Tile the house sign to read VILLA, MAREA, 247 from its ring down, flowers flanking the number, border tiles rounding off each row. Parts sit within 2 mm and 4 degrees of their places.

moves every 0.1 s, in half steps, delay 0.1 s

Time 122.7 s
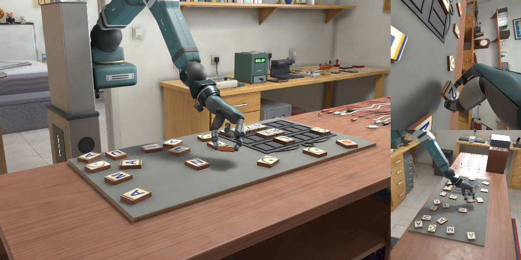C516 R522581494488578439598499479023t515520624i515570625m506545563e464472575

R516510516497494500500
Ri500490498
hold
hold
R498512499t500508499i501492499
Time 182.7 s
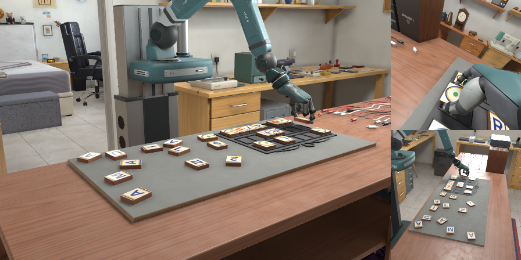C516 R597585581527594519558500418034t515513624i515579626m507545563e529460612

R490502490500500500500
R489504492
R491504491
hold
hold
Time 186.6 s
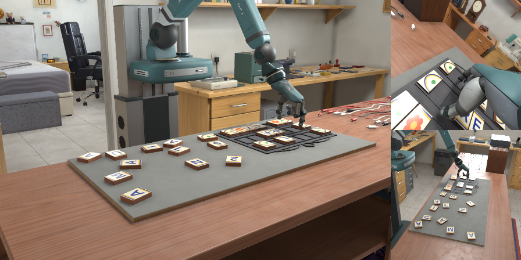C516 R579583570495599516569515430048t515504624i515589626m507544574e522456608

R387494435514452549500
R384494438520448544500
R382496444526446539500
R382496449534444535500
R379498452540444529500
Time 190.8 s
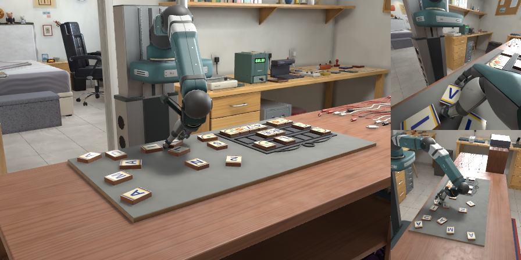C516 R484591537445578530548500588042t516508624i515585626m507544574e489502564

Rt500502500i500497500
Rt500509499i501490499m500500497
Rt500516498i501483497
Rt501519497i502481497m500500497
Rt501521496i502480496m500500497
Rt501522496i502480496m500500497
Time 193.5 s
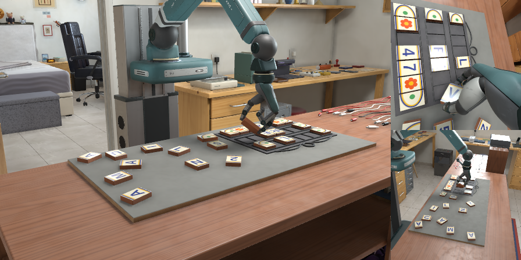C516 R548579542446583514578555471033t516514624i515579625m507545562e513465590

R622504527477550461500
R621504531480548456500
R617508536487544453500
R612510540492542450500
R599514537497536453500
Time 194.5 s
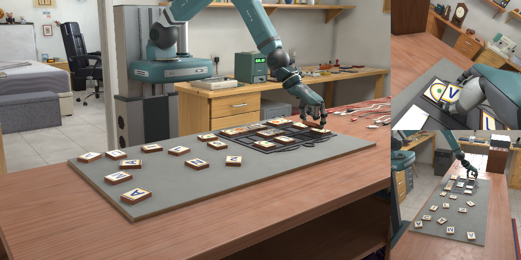C516 R598583559519597514557500418033t516514624i515579625m507545562e527465604

R501504496501500498500
R499504494
hold
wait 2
R498502493
R494502491500500500500
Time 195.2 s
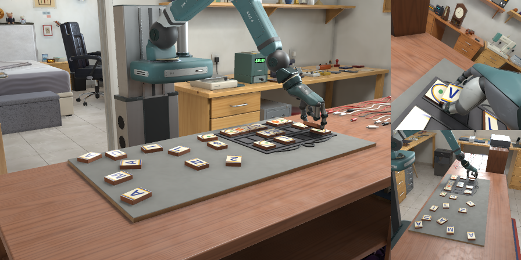C516 R599583559520597514557500418033t516514624i515579625m507545562e528465604

hold
hold
hold
Rt501519497i502482497
Rt500516498i501485498
Rt501513498i501487498
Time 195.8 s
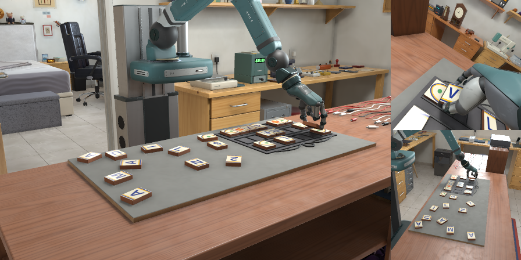C516 R598583558520597513557500418033t516514624i516579625m507545562e527465604

Rt500512499i500489499
Rt501511499i501490499
Rt501510499i501491499
R499506494t501509499i501491499
R499518494i500492499
R499528494t500508499m500500501
R499528494
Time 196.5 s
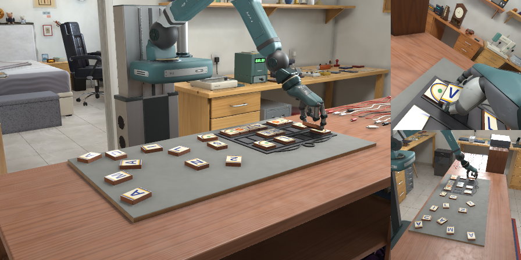C516 R598584558520597513557500418034t516513624i515579625m507545562e528466603

R499520494
R498512493
R498512493m500500501
R498512493
R499512494
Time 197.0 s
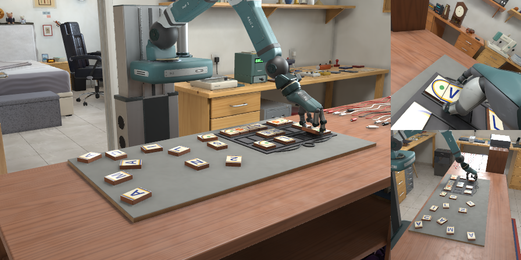C516 R598589558520597513557500418034t515513624i515579625m507545563e529469602

R499510494i501493500
hold
hold
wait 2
Rt500504500i500496500
Rt500501500i499500500
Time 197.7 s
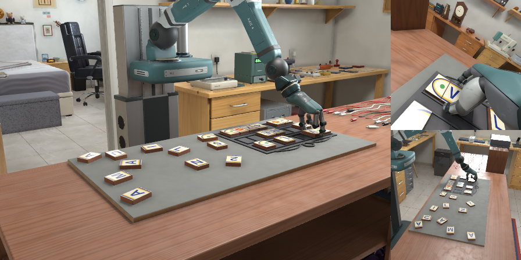C516 R598590558520597513557500418034t515513624i515580626m507545564e530469602

Rt500498500i500502500
Rt500496500i500504500
Rt500491500i501509500m500499503
Rt500491500i500509500m500499505
Rt500495500i500506500m500499507
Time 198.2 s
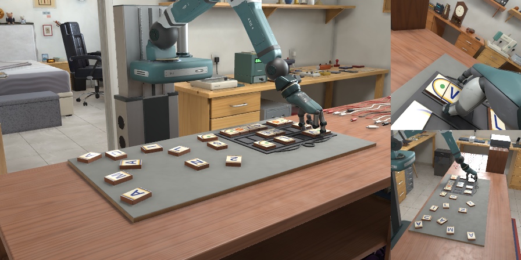C516 R598590558520597513557500418041t515509624i515584626m507545564e530470602

Ri500501500m500500506
Rm500500505
hold
R498496493
R498486493m500500501
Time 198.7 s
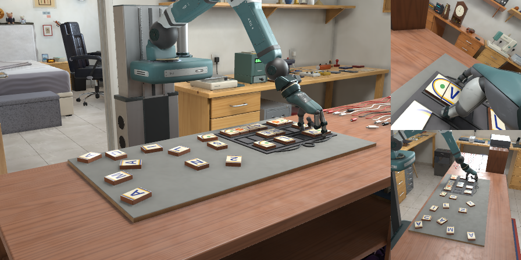C516 R598590558520597513557500418048t515504624i515590626m507544573e530470602

R494478481501504498500
R486480458501510498500
R474484427502516497500
R461488400502522494500
R449492384502528494500
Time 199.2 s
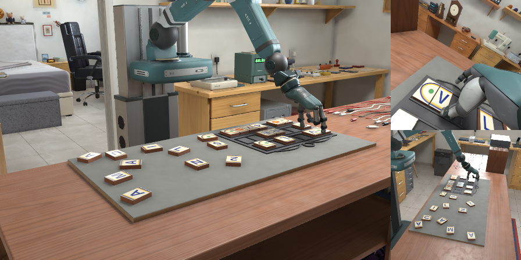C516 R595584551522597513551500414048t515504624i515589626m507544574e526467600

R440494375502530494500
R431496373500530493500
R425498376500530493500
R419500380500530493500
R414502383500530493500
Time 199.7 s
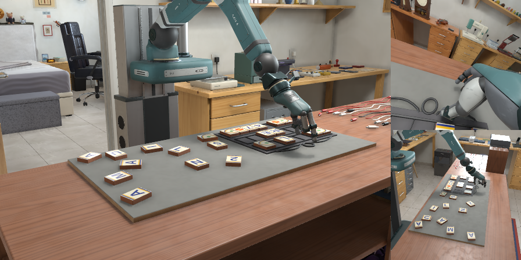C516 R580582520531595507527499404048t515504624i515589626m507544574e517471588

R411502388500530493500
R406502395500530493500
R401504398499530492500
R399506401498528493500
R396504405499528494500
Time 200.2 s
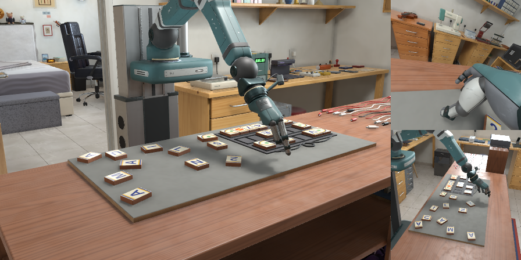C516 R559581494538593500502499400048t515504624i515589626m507544574e506477577

R391506411499528494500
R388506416498528493500
R387506420498528493500
R384508425498528493500
R382508431498526493500
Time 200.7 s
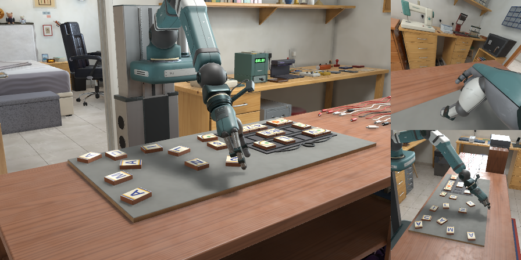C516 R530581471542590488477498403048t515504624i515589626m507544574e493485569

R381510436496526495500
R379510439496526495500
R377512445499526494500
R375514451499526494500
R383516457496524495500
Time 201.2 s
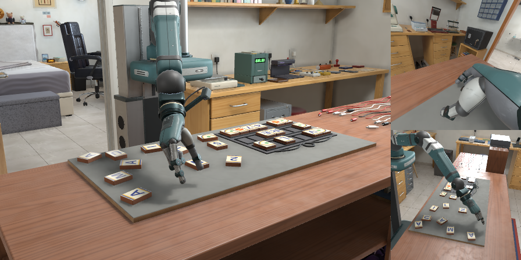C516 R498583454544587477454499411048t515504624i515589626m507544574e478494564

R397516465495522496500
R423516474497516498500
R451518482498512499500
R477516488
R494508491
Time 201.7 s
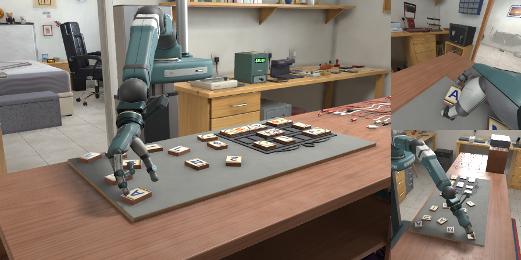C516 R470586445542584467439500421048t515504624i515589626m507544574e468503562

R505504494
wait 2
R509504494
hold
R514504495
R518506496
hold
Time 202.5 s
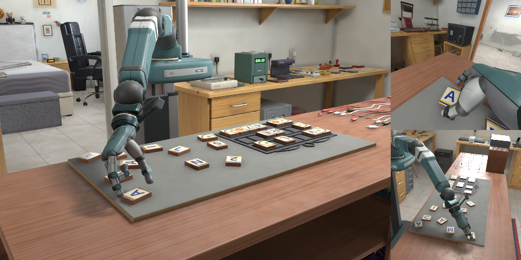C516 R467587444542584466437500422048t515504624i515589626m507544574e467504562

hold
hold
hold
R511504495
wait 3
R507506490498502499500
R504510488498504499500
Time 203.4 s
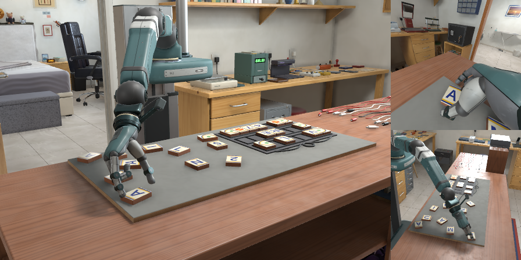C516 R468587445542584466438500422048t515504624i515589626m507544574e467504562

R505516489498504499500
R509520491
R509522494
R509518494t500507500i500496499
Rt500513500i500490499
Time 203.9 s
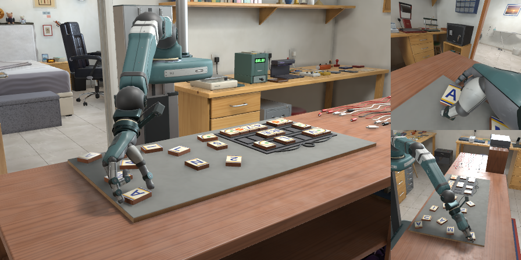C516 R467590444543583464436500423048t515504624i515589626m507544574e467508561

Ri500489500
R509506494t500511500i500487500
Rt500501500i500497500
Rt500508499i501491499m500500498
Rt501516498i502484498m500500497
Rt501519497i502482497
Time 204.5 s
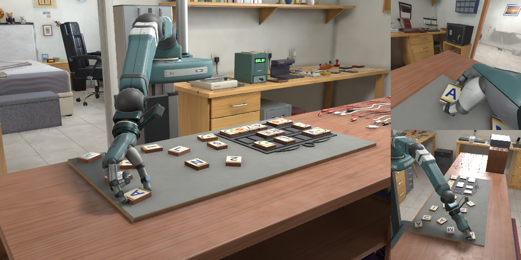C516 R467591444543583464436500423034t515513624i515580625m507544574e467508561

Rt501522497i502480497m500500497
Rm500500497
Rm500500497
Rm500500497
R509504494
R509498494i502480496m500500497
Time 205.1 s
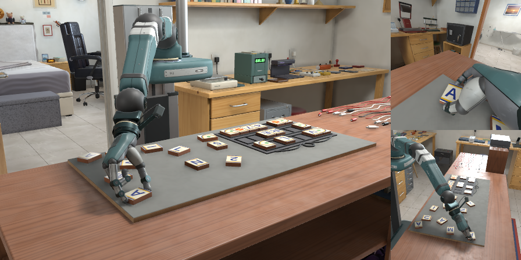C516 R467591444543583464436500423033t516514624i515579625m507544568e467508561

R510492493
R509482491m500500497
R514476495502500501500
R534476505502494504500
R561480515502488507500m500501498
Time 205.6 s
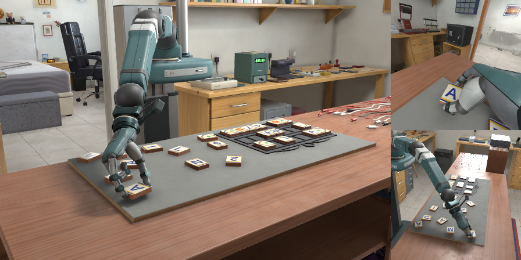C516 R468587444543583465436500423033t515514624i515579625m507544564e467505562

R589482527503482510500
R612484540505476514500
R625488549507470515500
R631490558505468516500
R631492565504468515500
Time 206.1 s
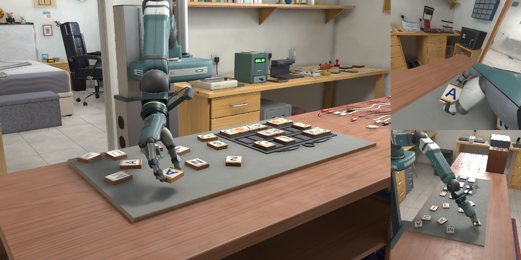C516 R489582453541588475452497412033t515514624i515579625m507545562e476491564

R630492570504466515500
R626494575503466517500
R622496581503464517500
R620498587503464517500
R615498591503464517500
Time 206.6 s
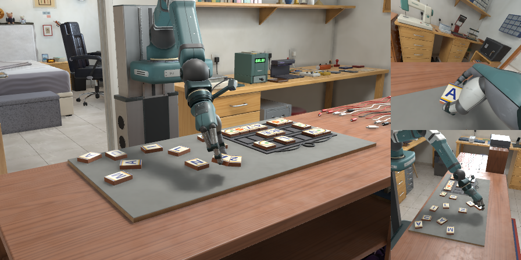C516 R519579473533594489483494402033t515514625i515579625m507545562e490478571

R609500594503462517500
R605502601503462517500
R600502607503460517500
R595504611500460517500
R588506614500458517500
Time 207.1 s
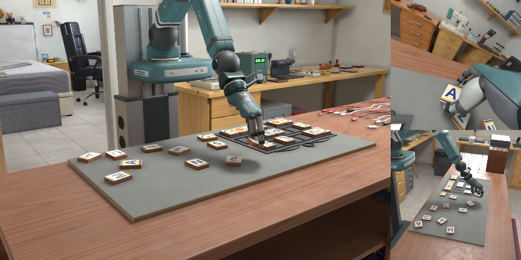C516 R544579500520598499518496402033t515514625i515579625m507545562e501468581

R581510616500458517500
R568512607499462514500
R553516590499468512500
R537518564499478509500
R525518540501486506500
